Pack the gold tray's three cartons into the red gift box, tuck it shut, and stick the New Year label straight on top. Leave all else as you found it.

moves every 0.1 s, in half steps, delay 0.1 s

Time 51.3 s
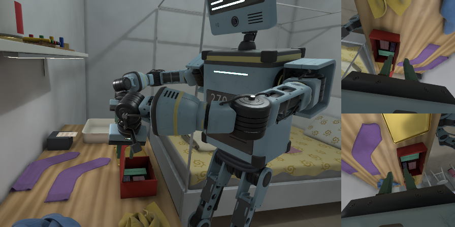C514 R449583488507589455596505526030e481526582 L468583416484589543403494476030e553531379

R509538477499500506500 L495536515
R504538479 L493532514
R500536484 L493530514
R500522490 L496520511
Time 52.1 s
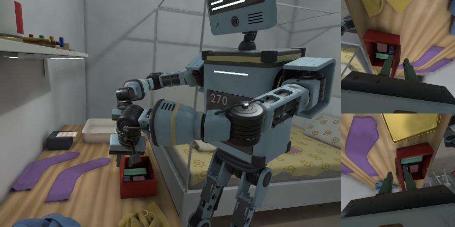C514 R451592484505589454596508526023e480530579 L466591419482589542403492476025e552535382

R498500500500500500493 L500500500500500500493
hold
R500500500500500500494 L500500500500500500493
hold
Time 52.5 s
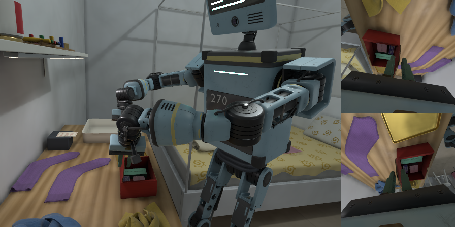C514 R451592484505589454596508526009e480530578 L466591419482589542403492476011e552535382

R500500500500500500497 L500500500500500500496
hold
R500500500500500500497 L500500500500500500497
hold
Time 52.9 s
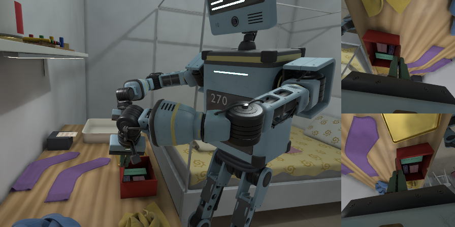C514 R451592484505589454596508526003e480530578 L466591419482589542403492476002e552535382

hold
R500500500500500500504
hold
L500500500500500500504
hold
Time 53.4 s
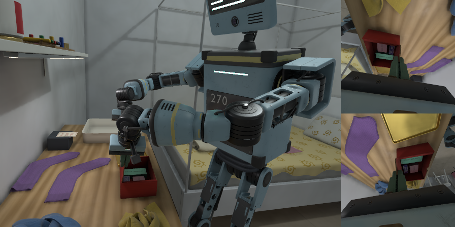C514 R451592484505589454596508526002e480530578 L466591419482589542403493476002e552535382

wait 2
R506500501498512500500 L504500501500486500500e513496483
R511500502498528498500 L509500504502470502500
R515500501498538498500 L513500505502462502500
R516502500496544499500 L516500507504458501500
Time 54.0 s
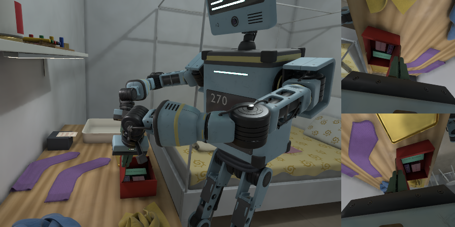C514 R452592484497588453599508508002e481529581 L468591420474588539409492459002e556535376

R518502500496546499500 L514500509504454501500
R518502498498546498500 L513500512504454501500e521494475
R518502496497546497500 L511500512504454499500
R515504495497544497500 L511500514504454499500
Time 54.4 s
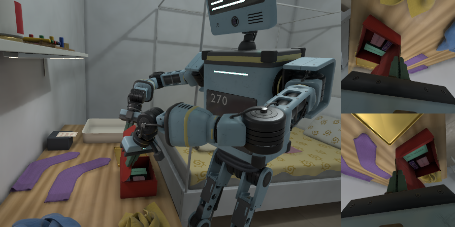C514 R456592484481587454596507474002e483529583 L471591422462587531428493431002e561535371

R517504492498544498500 L509502514504454501500
R516502490498546498500 L507500515504454501500
R516502488496546499500 L508500517504456501500
R514504489496544499500 L506500517504456501500
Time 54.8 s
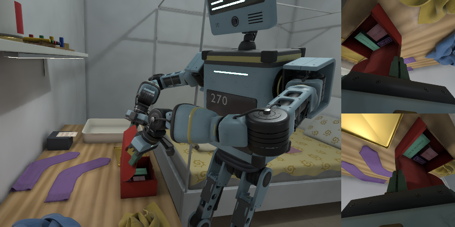C514 R459592482467586461582506443002e482534580 L473592424452586518456494410002e562536370

R513504487498544498500 L504500520504454501500
R513504487497544497500 L502500520504454499500e484510520
R513504485495544497500e486538456 L502500520504456501500e481510525
R511504483496544499500 L500500520504456501500
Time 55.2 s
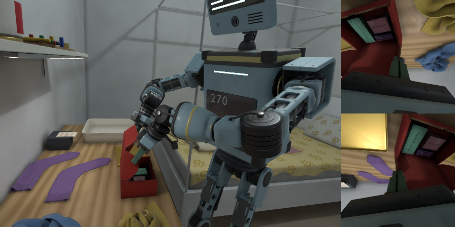C514 R462592480456585472558503418002e480542573 L474592428448585503489497401002e559539374

R508504482498542498500 L500500518504458499500
R508502482498538498500 L498500519504462499500
R507504484498534498500 L498500519504464501500
R509504484496532501500 L498500519503466503500
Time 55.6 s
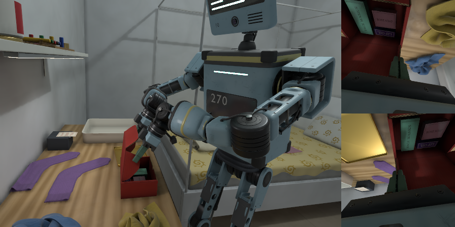C514 R463592477449585485530501405002e478551562 L474592431449585489521500402002e555543381

R514510489494524511500 L506504517501474512500
R521516493491516523500 L516510517497484523500e508522507
R526522498490508531500 L522518516493494532500e520528496
R527526500491500533500 L523520513491500535500e523532495
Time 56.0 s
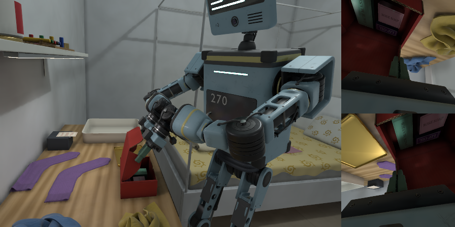C514 R466594477435575488515497401002e481558558 L477594433438575479535503406002e557547383

R525528503493496534500 L523522511491502535500
R523530503493496532500 L521522512491504533500
R521532504495494534500 L519524512489508533500
R519532504497492533500e519522502 L519526510487510534500
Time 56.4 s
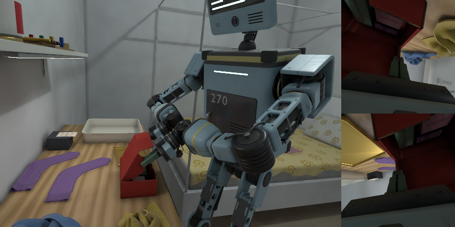C514 R471599478418554483517495402002e487564559 L481599434420555474534505406002e563556382

R515532505499490533500e516518500 L516528509485512532500
R513532505501488533500e517516502 L513526505482512531500
R511530504503488530500e515514501 L511524506483512526500
R509526504504490526500 L509522504484512522500
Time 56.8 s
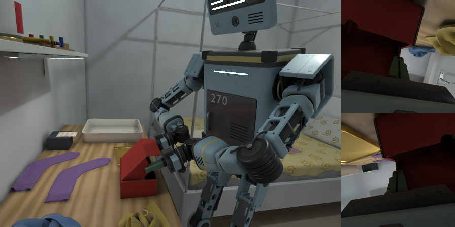C514 R474605480408531476524498403002e490568560 L485604434409532475527502404002e568562383

R506518501503494514500 L505514505490508512500
hold
R502506498504498499500
hold
L497500505498502500510
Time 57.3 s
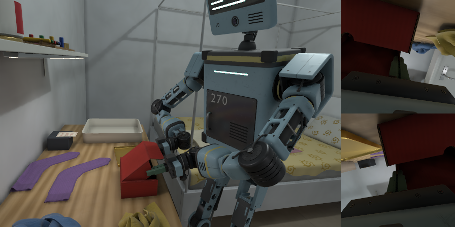C514 R475606480407525475526500403002e491569559 L486606434406526476525500403002e569564383

hold
hold
L498500500498502498500
L502498500
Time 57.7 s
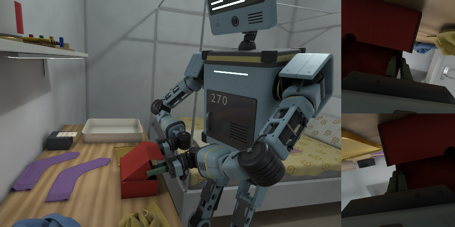C514 R475606480407525474527500404002e491569559 L486606435406525477524499403013e569564383

L521494504e502496491
L540488504500500498500e509496484
L541484483502500491500e519486465
L534480460502500481500e521468448
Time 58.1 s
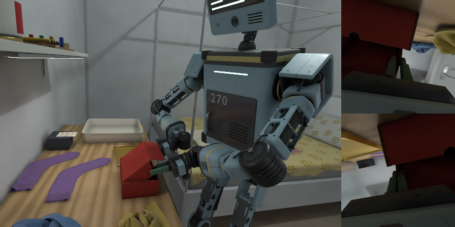C514 R475606480407525474527500404002e491569559 L491604435406527478523499403012e571562379

L519468457502504465500e507442441
L510456471501508449500
R498504500 L506446489499512441500e486434464
L507444503496516437540e484452483
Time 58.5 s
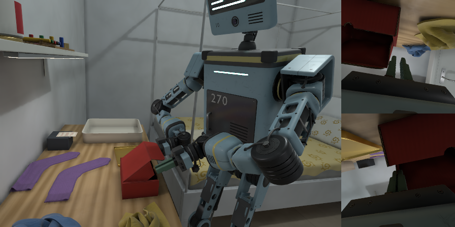C514 R475606480407525474527501404002e491569559 L495597428417553481518494402012e571549369

L505444511493520438500e467446497
L498448519486528444500
L486462532474540459500
L475478544467552472500
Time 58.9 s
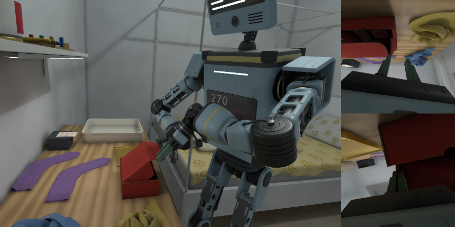C514 R475606480407525474527501404002e491569559 L495585431444582488495482402051e561536371

L468490550466558483500
L466492550464562487500
L466492550463562490500
L466492550465560489500e455452555
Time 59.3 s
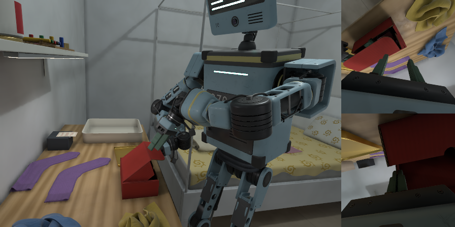C514 R475607480407525474527501404002e491569559 L489582441449586489451461422052e550526381

L470498548469552490500
L475504542474546491500
L480514541478538493500
L482520541480534494500
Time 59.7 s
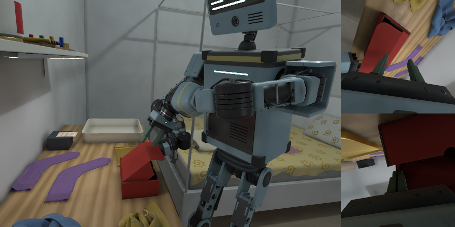C514 R475607480407525474527501404002e491569559 L483582451451587488425452455052e543520392

L484524538483530496500
R498504500502500498510 L487522534485526497500
L492514520491514498500
L497506507
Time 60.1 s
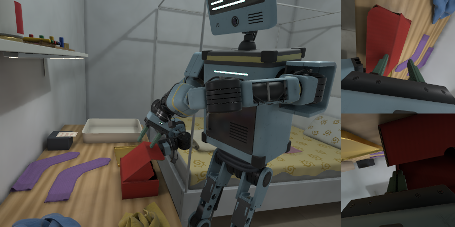C514 R475607480407525473528501404011e491569559 L480587459452587488416450478052e540520399

hold
R502498502 L500502500500500502500
R520494508
R536490517502500498534
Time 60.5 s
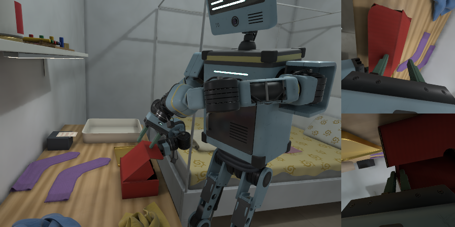C514 R475607480407526474527501404012e492569560 L479587459451587488416450479052e540521400

R529486537504500489500 L500500500
R505486558505500478500
R478488575511498465500
R457490575515496456500
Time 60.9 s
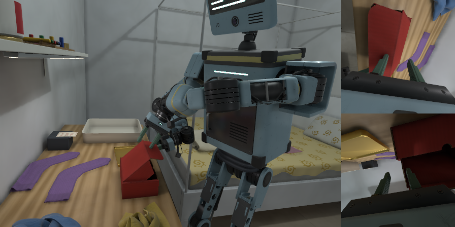C514 R479604489411538474528501404046e491560572 L479587459451586488416450478052e540521399

R443494547518486453500
R436498516520478453500
R433502494519472455500
R435504486518468459500
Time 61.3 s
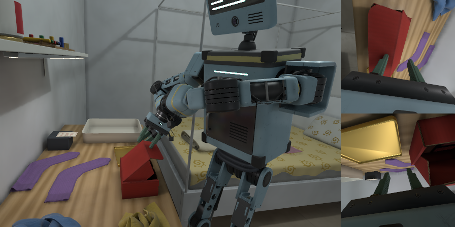C514 R466603497432568473541504409046e486537584 L479587459451586488416450479052e540521400

R436504477517462464500
R434504470516454470500
R435504463514448479500e474482475
R440506460509446486500e470490468
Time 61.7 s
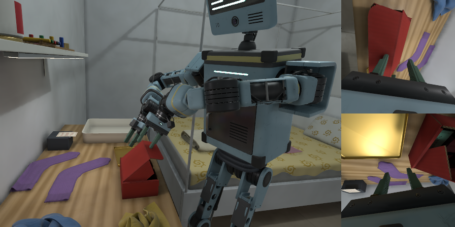C514 R452604492460585466567502426046e482529582 L479587459451586488416450478052e540521399

R445506457506444490500
R451510455505442495500
R458512448503440497500
R470520439503438497500
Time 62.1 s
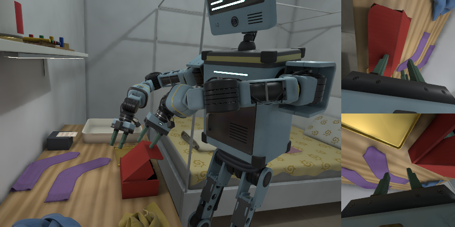C514 R440606482481589458592501460046e475531572 L479587459451587488416450479052e539521399

R486526425502438500500
R503534411498438500500
R514538407496442501500
R519536418496452501500
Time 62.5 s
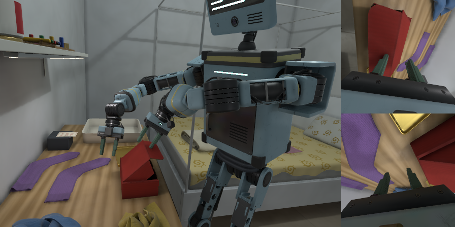C514 R438612465502589454600499504046e469539553 L479587459451587488416450479052e539521399

R519530438498466500500
R518524461500482502500
R516522478500492502500
R517522484e501506485
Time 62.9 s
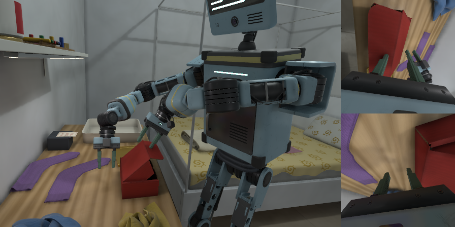C514 R442618453512588455597500526046e469544543 L479587459451587488416450478052e539521399

R514520489e502504489
R507508492e501502494
hold
hold
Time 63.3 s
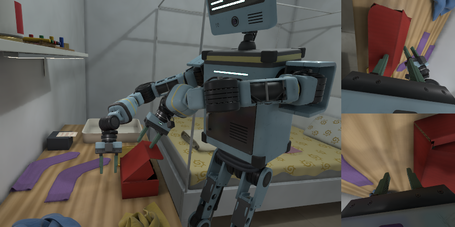C514 R445621451512588455596500526046e469544541 L479587459451587488416450478052e540521399

hold
R508500498 L510504498
R516500499500498500500 L520510498500498500500
R520502498 L516512497
